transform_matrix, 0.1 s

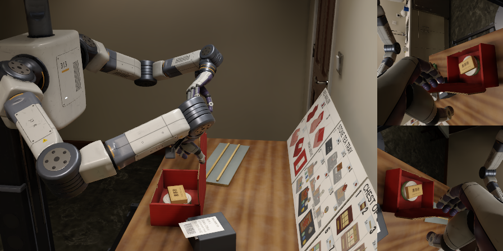R 538 -157 283, 31 46 -83, -83 56 0, 46, tips 15 16 124, 21 77 125, 4 77 125, -13 78 122, -28 80 110. L 510 247 284, 37 -43 -82, 75 66 0, 46, tips 15 -17 125, 21 -77 125, 4 -77 125, -12 -78 121, -27 -80 109. Base. Camera 721 -1237 786, -17 92 -35, 99 17 -2
right matrix: -0.467 -0.826 0.315 0.538 -0.686 0.563 0.461 -0.157 -0.558 0.000 -0.830 0.283; gripper: 0.046; thumb: 0.015 0.016 0.124; index: 0.021 0.077 0.125; middle: 0.004 0.077 0.125; ring: -0.013 0.078 0.122; little: -0.028 0.080 0.110
left matrix: -0.549 0.748 0.373 0.510 0.615 0.664 -0.425 0.247 -0.566 -0.004 -0.824 0.284; gripper: 0.046; thumb: 0.015 -0.017 0.125; index: 0.021 -0.077 0.125; middle: 0.004 -0.077 0.125; ring: -0.012 -0.078 0.121; little: -0.027 -0.080 0.109
base: 0.000 0.000 0.000

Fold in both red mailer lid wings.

right matrix: -0.468 -0.826 0.314 0.538 -0.686 0.563 0.461 -0.157 -0.558 0.000 -0.830 0.261; little: -0.028 0.079 0.109
left matrix: -0.549 0.748 0.373 0.510 0.616 0.664 -0.425 0.247 -0.565 -0.004 -0.825 0.261; thumb: 0.015 -0.016 0.125
